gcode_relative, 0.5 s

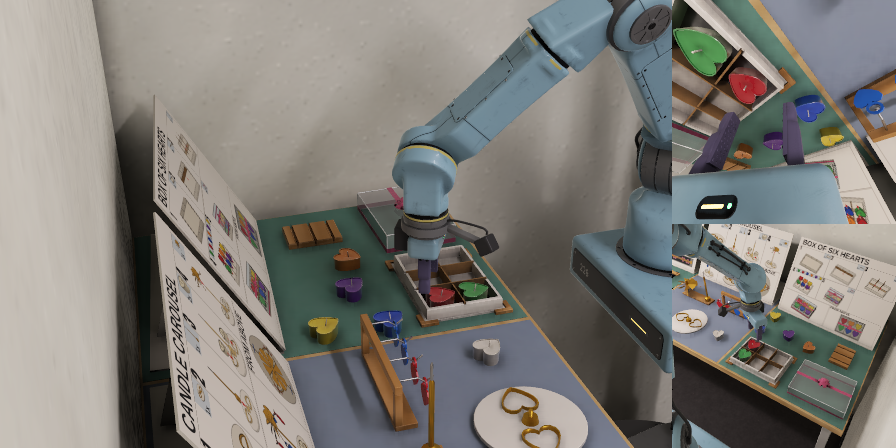R 526 103 68, 1 0 -100, 48 87 0, 53. Camera 877 1160 745, -18 -87 -46, -97 23 -4

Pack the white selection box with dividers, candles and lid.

G91 G1 X54.0 Y28.2 Z-14.0 A0.0 B0.4 C15.3 S56.0
